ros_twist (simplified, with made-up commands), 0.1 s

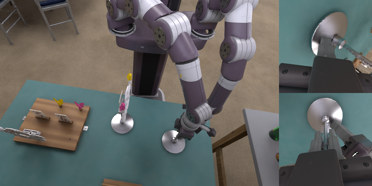R 489 79 128, -1 0 -100, -96 27 1, 17. L 467 111 27, 38 -54 -75, 43 -62 66, 0. Base. Camera 725 -154 829, -54 7 -84, 2 100 6

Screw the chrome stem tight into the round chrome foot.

right_twist: {linear: {x: 0.000, y: 0.000, z: 0.000}, angular: {x: -0.01, y: 0.01, z: 2.13}}
right_gripper: {position: 0.030}
left_twist: {linear: {x: 0.000, y: 0.000, z: 0.000}, angular: {x: 0.00, y: 0.00, z: 0.00}}
left_gripper: {position: 0.000}
cmd_vel: {linear: {x: 0.000, y: 0.000}, angular: {z: 0.00}}
